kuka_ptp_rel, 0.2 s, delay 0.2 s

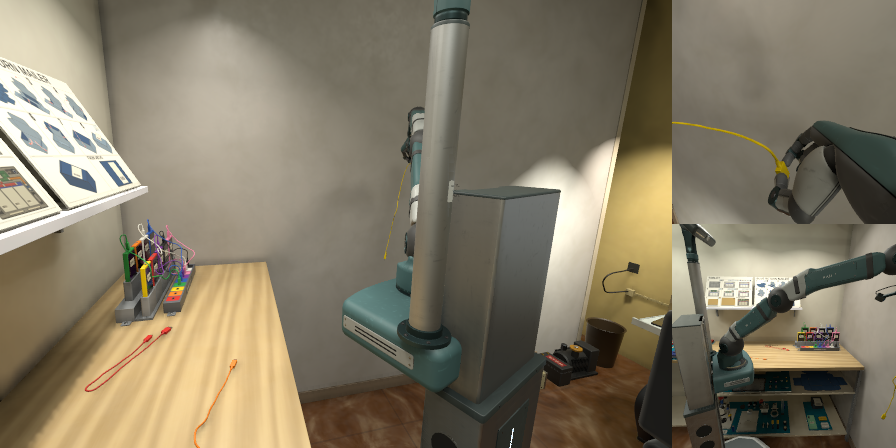R joints 48 43 33 54 -50, 557 -566 476, -10 -58 -81, 99 -17 -1, 4, tips 17 33 107, 18 60 108, 7 45 62. Torso joints 650. Base. Camera -357 616 501, 76 -62 -20, -63 -78 3

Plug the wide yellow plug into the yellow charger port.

GRIP(0.0)
SET_base({forward -0.6, left 0.0, turn_left -0.01})
